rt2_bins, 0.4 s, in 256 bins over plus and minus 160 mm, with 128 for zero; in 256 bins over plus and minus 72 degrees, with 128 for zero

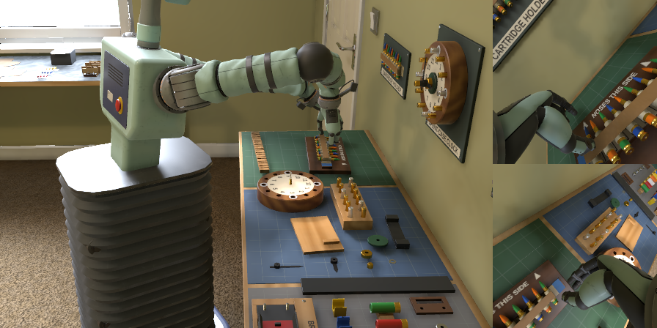R 530 -225 123, 30 51 -81, -35 -72 -59, 14, tips 12 26 105, 18 53 105, 4 53 106. L 661 -56 64, 10 -6 -99, -85 52 -12, 32, tips 14 -8 105, 13 -68 105, 5 -36 62. Base. Camera -437 -1441 753, 44 79 -42, 87 -49 -1

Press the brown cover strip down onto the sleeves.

0 122 67 159 92 146 125 211 128 128 128 128 128 128 128 128 128 102 84 133 128 128 128 159 128 127 128 128 128 128 128 128 128 128 128 128
